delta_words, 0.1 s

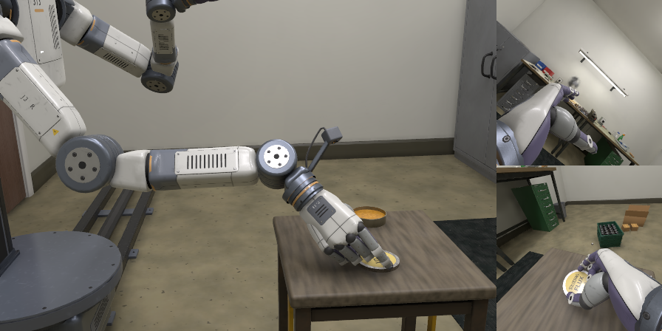R 200 389 757, 68 73 10, 15 0 -99, 32, tips 17 14 124, 16 79 125, 6 43 67, -10 40 59, -21 39 54. L -11 -84 1184, 65 -8 -75, -69 33 -64, 96, tips 15 12 123, 21 -106 124, 4 -106 125, -13 -107 122, -28 -104 102. Camera 857, -1 29 96, 100 3 0

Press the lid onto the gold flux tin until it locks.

R down 3 away 1 tipaway 0 close 15t500521496i501480496m500500497r500501498l500501498 L right 1
